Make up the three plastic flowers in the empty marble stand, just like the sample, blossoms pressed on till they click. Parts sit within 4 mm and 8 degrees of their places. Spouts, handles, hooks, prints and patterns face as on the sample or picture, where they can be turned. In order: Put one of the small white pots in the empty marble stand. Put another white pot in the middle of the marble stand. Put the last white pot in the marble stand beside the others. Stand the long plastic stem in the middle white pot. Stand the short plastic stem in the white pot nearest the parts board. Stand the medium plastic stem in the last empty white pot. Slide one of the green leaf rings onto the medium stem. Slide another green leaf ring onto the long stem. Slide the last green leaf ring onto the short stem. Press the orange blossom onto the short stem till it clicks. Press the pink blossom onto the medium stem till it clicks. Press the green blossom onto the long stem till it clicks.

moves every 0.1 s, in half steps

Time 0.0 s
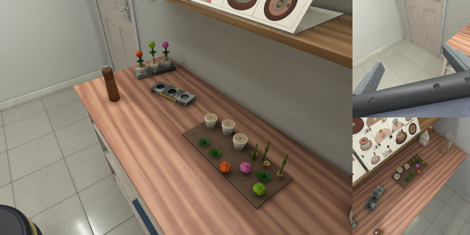C541 R319577392506530595599487497110e238534311

hold
B503501500
B510503500
R502500499 B520505500
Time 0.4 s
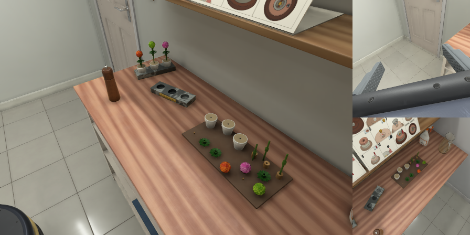C541 R322577393507530595599487497110e240534311

B529508500
B538511500
B546513500
B554514500
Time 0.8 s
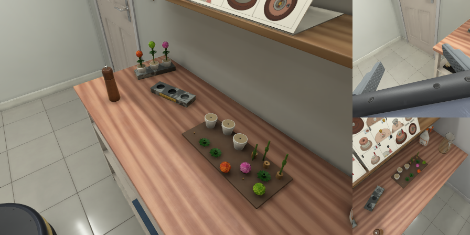C541 R340577394507530595599487497110e256534313

B559516500
B562517500
B565518500
B566518500
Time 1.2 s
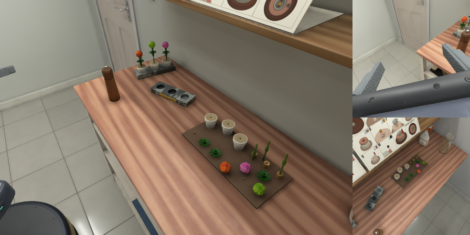C541 R368577396506530595599487497110e284534315

B566518500
B562517500
B559516500
B554515500
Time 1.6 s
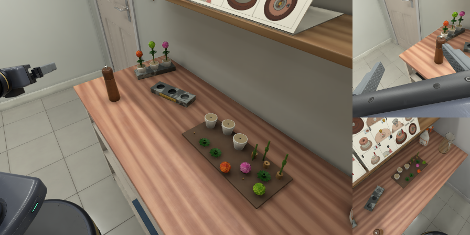C541 R396577398506530595599488497110e312534317

B547513500
B539511500
B530508500
B521505500
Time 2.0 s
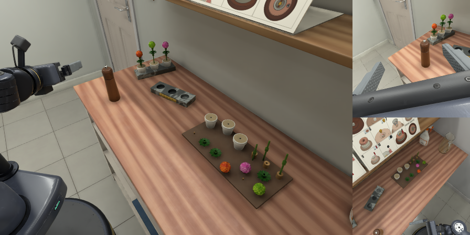C541 R411577399506530595599488497110e330534318

B512503500
hold
hold
hold
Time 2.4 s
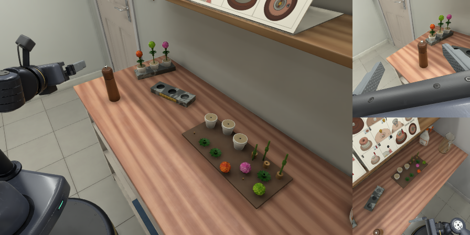C541 R414577399506530595599487497110e334534318

hold
hold
R515504498501506502460
R531510499505514504460
R554516498507522508460
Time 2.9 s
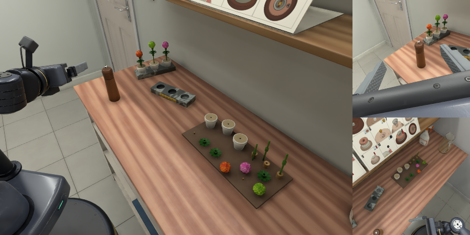C541 R417578399511529595599489492098e335534319

R570522498508530510463
R579524498508534510500
R576524497508536510500
R578526496506538510500
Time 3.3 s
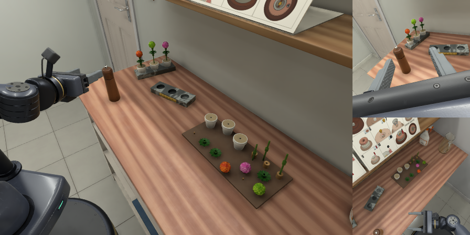C541 R433584399531525592595497469062e343531321

R575524495503536510500
R577526494501536511500
R575526495501538511500
R572524494500536512500
